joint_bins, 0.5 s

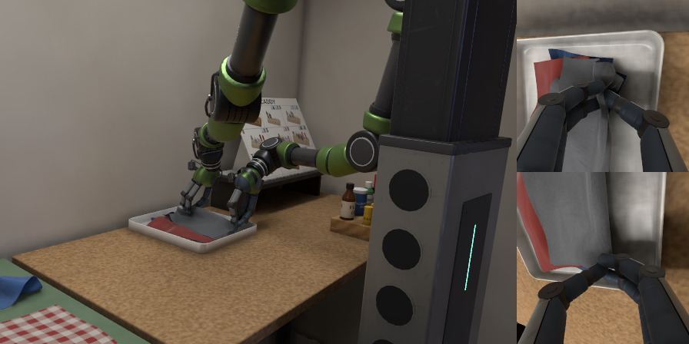R joints 3 5 82 61 -94 81, 485 -95 846, 1 36 -93, 11 -93 -36, 0, tips 0 -3 141, 12 3 143, -12 6 145. L joints -30 40 35 12 -51 113, 659 -64 842, 25 34 -91, 12 -94 -32, 0, tips 0 6 142, 12 -7 145, -12 -7 145. Torso joints 715. Base. Camera -419 752 1226, 69 -70 -19, -71 -71 6

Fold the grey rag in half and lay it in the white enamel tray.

128 128 128 128 128 128 1 128 128 128 128 128 128 128 128 128 128 127 130 128 127 128 0 128 128 128 128 128 128 128 128 128 128 128 128 128
